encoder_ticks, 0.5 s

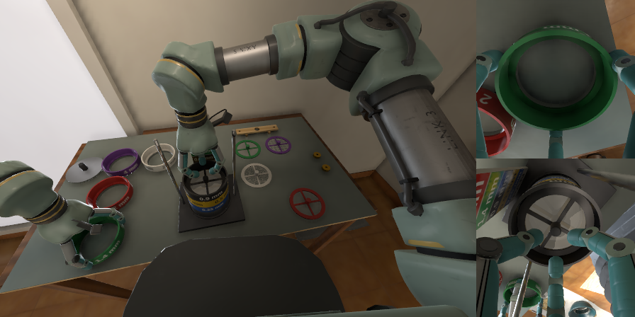R joints 112 3 -99 98 -98 95 52, 405 72 185, 0 0 -100, -98 -19 0, 31, tips 0 -24 147, 20 12 147, -21 12 147. L joints 102 85 -113 138 -128 98 -145, 292 375 47, 0 0 -100, -98 -19 0, 119, tips 0 68 148, 58 -33 147, -59 -33 147. Torso joints 323. Base. Head -3 47. Camera 105 -2 538, 68 -4 -73, -6 -100 0
3326,2083,921,3167,937,3131,2640,31,0,-24,147,20,12,147,-21,12,147,3205,3010,766,3621,595,3168,397,119,0,68,148,58,-33,147,-59,-33,147,323,0,0,2048,2011,2580

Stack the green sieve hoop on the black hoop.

3467,2084,958,3035,1028,3275,2458,30,0,-24,147,20,12,146,-20,12,147,3313,2973,866,3630,685,3330,360,104,0,47,150,28,-16,147,-29,-17,148,324,0,0,2048,2011,2580
